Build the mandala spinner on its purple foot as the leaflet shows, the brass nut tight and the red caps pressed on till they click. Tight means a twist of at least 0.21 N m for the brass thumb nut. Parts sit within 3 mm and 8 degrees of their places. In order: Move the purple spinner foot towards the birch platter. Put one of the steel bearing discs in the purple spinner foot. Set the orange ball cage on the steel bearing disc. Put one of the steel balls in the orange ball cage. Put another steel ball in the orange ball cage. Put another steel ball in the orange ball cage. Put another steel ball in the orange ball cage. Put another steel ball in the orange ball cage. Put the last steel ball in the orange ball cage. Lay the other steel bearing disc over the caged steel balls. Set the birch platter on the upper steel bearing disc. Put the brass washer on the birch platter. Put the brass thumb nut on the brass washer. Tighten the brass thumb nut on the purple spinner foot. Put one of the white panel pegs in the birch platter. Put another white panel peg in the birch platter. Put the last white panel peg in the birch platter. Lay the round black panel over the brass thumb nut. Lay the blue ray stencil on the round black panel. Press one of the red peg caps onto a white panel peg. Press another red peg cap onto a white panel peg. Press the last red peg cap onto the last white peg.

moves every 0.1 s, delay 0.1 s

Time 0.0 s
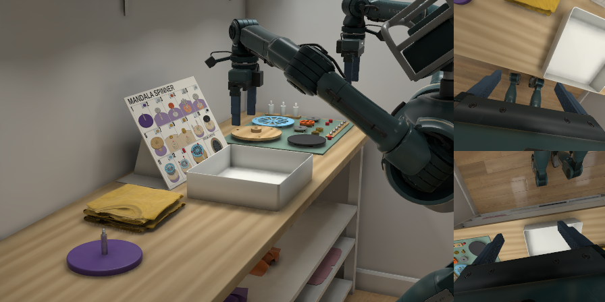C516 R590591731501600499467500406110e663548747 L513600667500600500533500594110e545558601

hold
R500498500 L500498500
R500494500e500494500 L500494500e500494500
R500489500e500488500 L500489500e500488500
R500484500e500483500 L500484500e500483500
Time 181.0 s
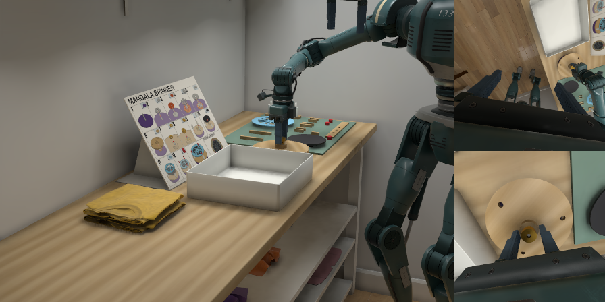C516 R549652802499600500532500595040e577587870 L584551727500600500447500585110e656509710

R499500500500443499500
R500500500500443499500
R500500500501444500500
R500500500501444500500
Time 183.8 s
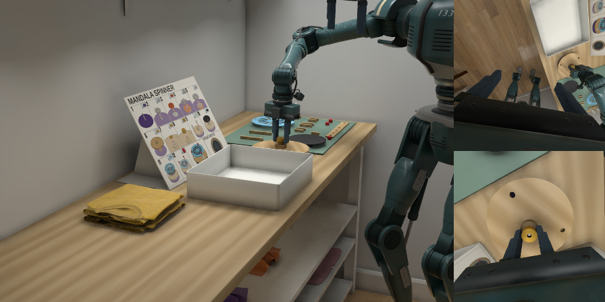C516 R549652802500600501584501446029e573575869 L584551727500600500447500585110e656509710

hold
hold
R500500500500503500500
R500500500500514500500
R500500500500528501500
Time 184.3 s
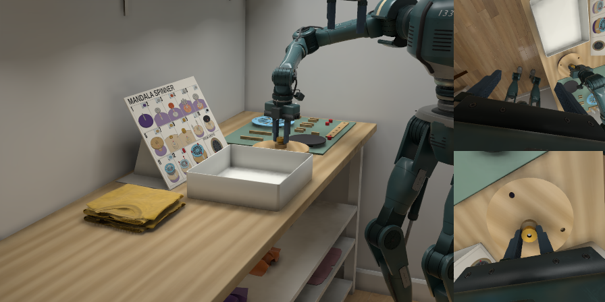C516 R549652802500600501582501443029e573575869 L584551727500600500447500585110e656509710

R500500500499542501500
R500500500499551501500
R500500500499555501500e500501500
R500500500500556501500
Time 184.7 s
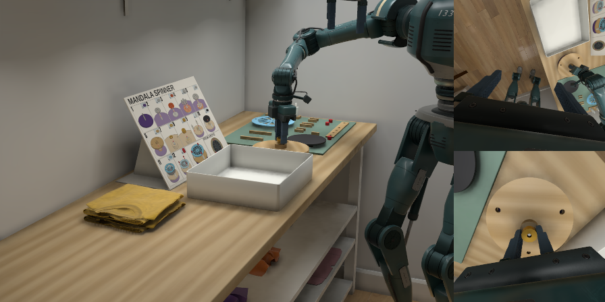C516 R549652802500600501532501405029e573577869 L584551727500600500447500585110e656509710

R500500500500556501500
R500500501499557501500
R500500501499556501500
R500500501499556501500
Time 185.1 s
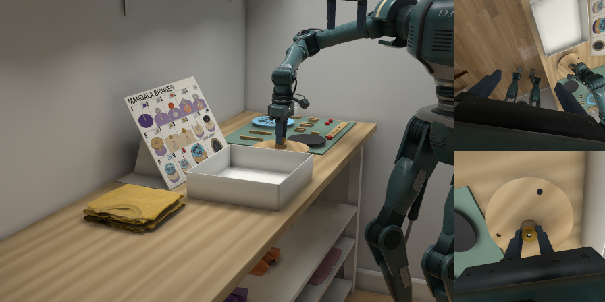C516 R549652802500600501452501412029e574578870 L584551727500600500447500585110e656509710

R500500501499556501500
R500500501499557501500
R500500501499557501500
R500500501499556501500
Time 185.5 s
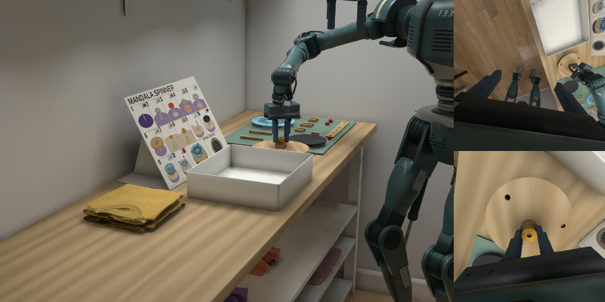C516 R549652801500600501403500476029e574580870 L584551727500600500447500585110e656509710

R500501501500556501500
R500501501500556501500
R500501501500556501500
R500501501500556501500
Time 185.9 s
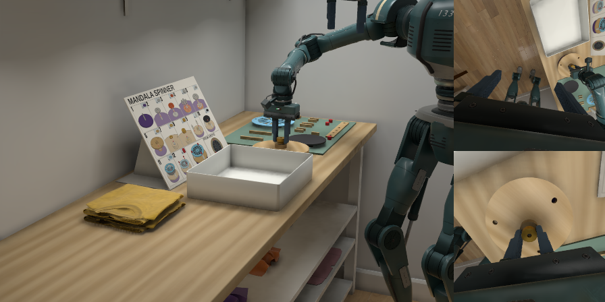C516 R549652801500600500416500555029e575583870 L584551727500600500447500585110e656509710

R500501501500557501500
R500501501500557501500e502503501
R500501501500556501500
R500501501500556501500
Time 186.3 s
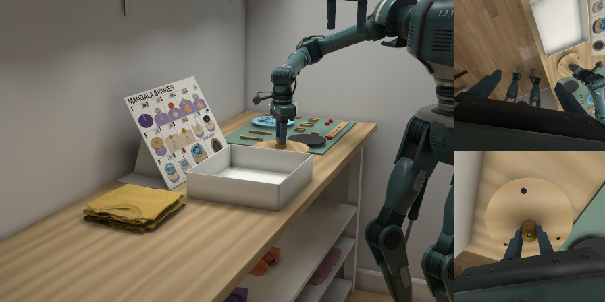C516 R549652801500600500484500599028e576585870 L584551727500600500447500585110e656509710

R500501501500556501500
R500501501500556501500
R500501501500556501500
R500501501500556500500
